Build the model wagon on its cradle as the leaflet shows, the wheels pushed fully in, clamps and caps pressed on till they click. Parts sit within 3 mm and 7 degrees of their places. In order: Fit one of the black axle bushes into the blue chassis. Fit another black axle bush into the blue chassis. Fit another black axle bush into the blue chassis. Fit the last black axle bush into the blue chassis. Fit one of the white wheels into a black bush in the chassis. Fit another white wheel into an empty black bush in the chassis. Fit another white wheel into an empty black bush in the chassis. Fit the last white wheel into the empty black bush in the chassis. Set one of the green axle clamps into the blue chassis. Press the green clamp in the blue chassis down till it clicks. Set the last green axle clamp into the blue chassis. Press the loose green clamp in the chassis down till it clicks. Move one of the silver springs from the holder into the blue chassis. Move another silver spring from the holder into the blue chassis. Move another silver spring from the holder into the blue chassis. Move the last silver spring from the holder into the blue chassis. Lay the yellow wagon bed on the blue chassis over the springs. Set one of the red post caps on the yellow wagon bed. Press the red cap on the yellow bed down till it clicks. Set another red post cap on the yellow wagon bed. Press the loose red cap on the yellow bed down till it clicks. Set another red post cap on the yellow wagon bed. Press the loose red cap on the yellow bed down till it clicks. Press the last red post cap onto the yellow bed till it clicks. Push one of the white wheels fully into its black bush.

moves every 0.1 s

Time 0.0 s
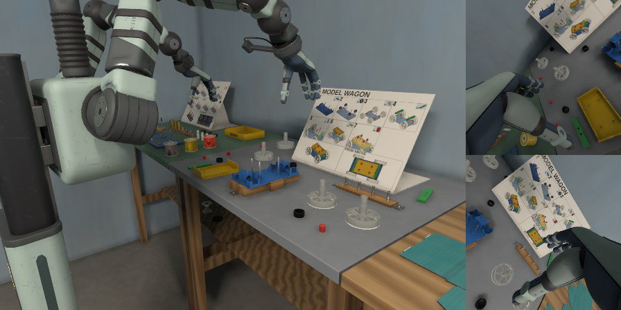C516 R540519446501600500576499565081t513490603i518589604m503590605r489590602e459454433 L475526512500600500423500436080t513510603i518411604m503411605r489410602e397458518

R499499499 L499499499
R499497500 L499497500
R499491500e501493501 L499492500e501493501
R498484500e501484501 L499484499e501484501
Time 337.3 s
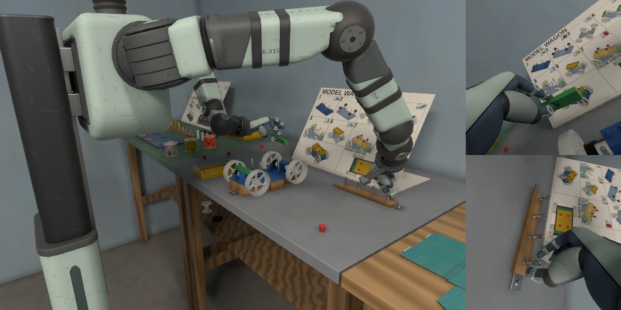C516 R599583440541591507495495600011t513523605i513556606m505537562r491533555e545487385 L535560508566574513441561447024t513463603i519445608m503406605r489406601e469481522

L503499545502511497500e521485469
L502500545502511497500e519504475
L502501544502511496500
L502504543501511496500
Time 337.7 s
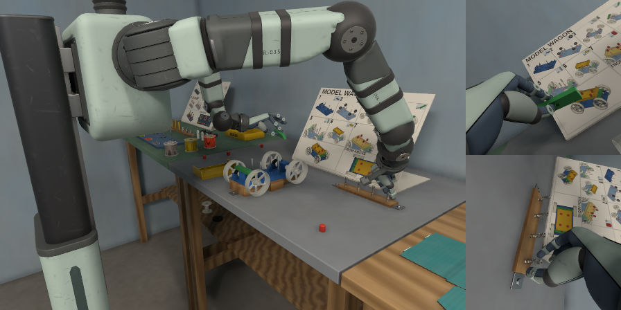C516 R599583439541591507495494600011t513523605i513556606m505537562r491533555e545487385 L538561527571570503437566459024t513462603i519445608m503406605r489406601e477480511

L502505543501512496500e490533521
L501506543502512497500e481533530
L500513534501509498500e482534524
L499526516501504498500
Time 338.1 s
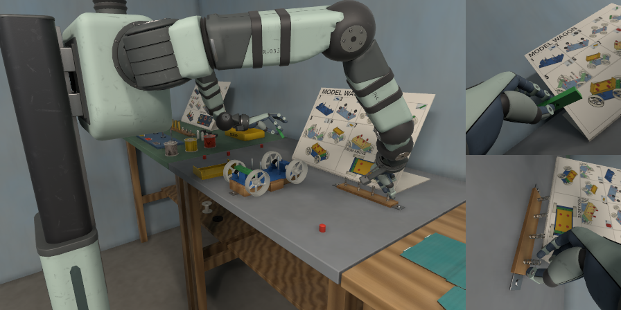C516 R599583440541591507495495600011t513523605i513556606m505537562r491533555e545487385 L540565545574567491434569470024t513462603i519445608m503406605r489406601e472495520

L499534502500501499500
L500533499
L499529499
L499524499
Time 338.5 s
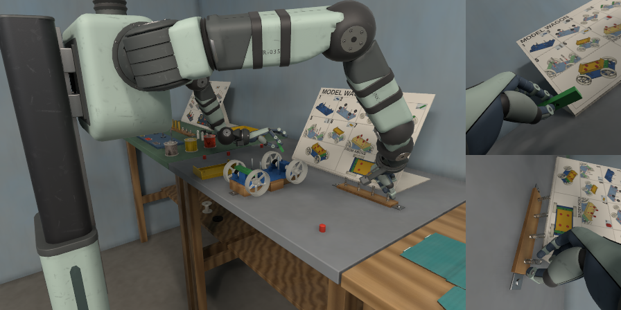C516 R599583440541591507495495600011t513523605i513556606m505537562r491533555e545487385 L540580546574567491434569471024t513462603i519445608m503406605r489406601e468509522

L499516499
hold
hold
L498499499
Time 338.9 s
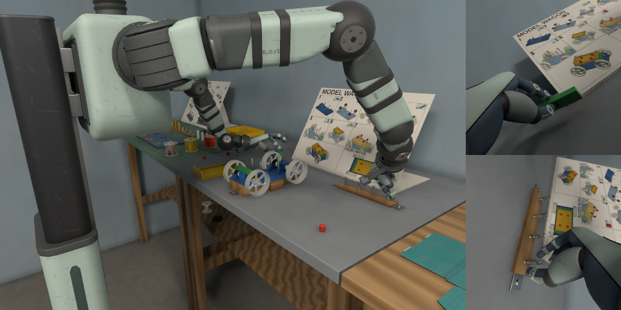C516 R599583440541591507495495600011t513523605i513556606m505537562r491533555e545487385 L540584546574567491434569471024t513462603i519445608m503406605r489406601e467513522

hold
L499501500
L499503500
L498504499
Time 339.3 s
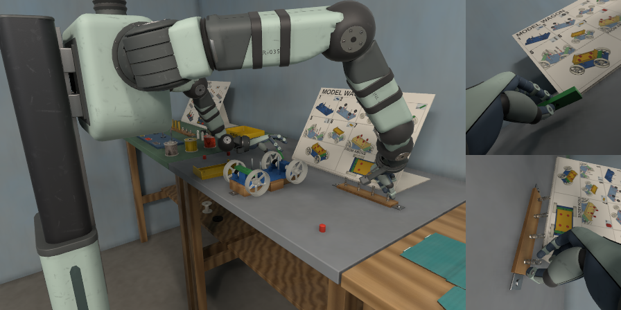C516 R599583440541591507495495600011t513523605i513556606m505537562r491533555e545487385 L540585546574567491434569471024t513462603i519445608m503406605r489406601e467514522

L499504499
L499504499
L498505499
L498505500
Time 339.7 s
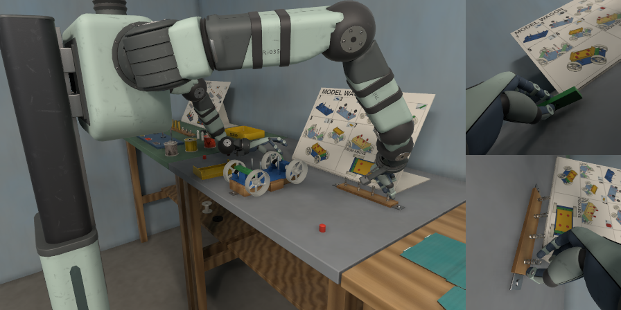C516 R599583440541591507495495600011t513523605i513556606m505537562r491533555e545487385 L540588545574567491434569471024t513462603i519445608m503406605r489406601e466517522

L498504500
L497503499
L496502499
L496501499
